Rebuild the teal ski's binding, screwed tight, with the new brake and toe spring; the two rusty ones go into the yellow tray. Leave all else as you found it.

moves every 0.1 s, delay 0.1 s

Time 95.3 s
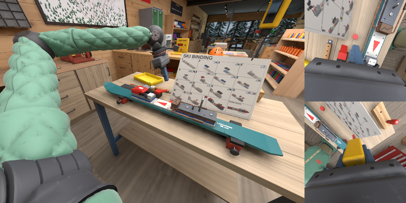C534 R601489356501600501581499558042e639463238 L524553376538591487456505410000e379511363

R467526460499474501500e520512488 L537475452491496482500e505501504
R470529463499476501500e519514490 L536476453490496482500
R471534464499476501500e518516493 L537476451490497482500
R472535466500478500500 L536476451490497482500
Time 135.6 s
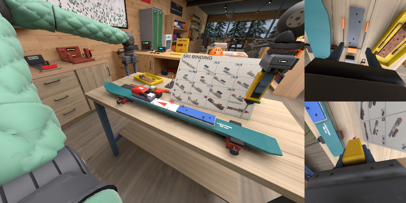C534 R604548338500600500554500584042e664486226 L461565432501600500551499586066e376481341

L500507499
L500501499500500500500
hold
hold
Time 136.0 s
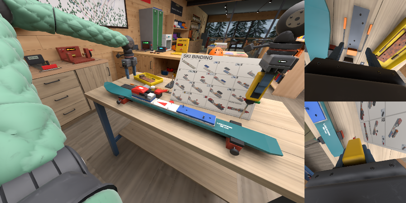C534 R604548338500600500554500584042e664486225 L461568432501600500549499587066e376482341

hold
hold
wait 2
L500506498500500501500
L499517498
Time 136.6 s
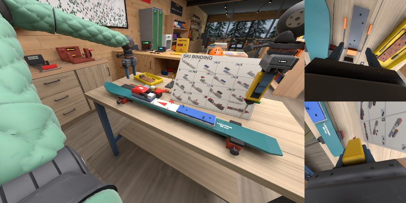C534 R604548338500600500554500584042e664486225 L461569432501600500549499587066e377482341

L499531499
L499541500
L500539499499500500500
L500531498
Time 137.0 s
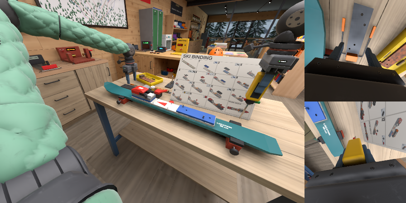C534 R604548338500600500554500584042e664486226 L460584432500600500549500587066e377487346

L500519498
L500510498
L500503499
L500500499
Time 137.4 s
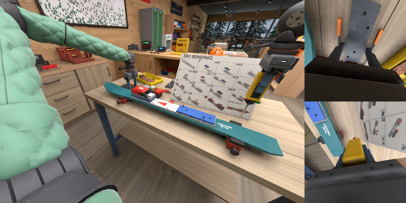C534 R604548337500600500554500584042e664486225 L460592432500600499549501587066e378489348

hold
hold
L500498498501500500460
L500498498501500500460
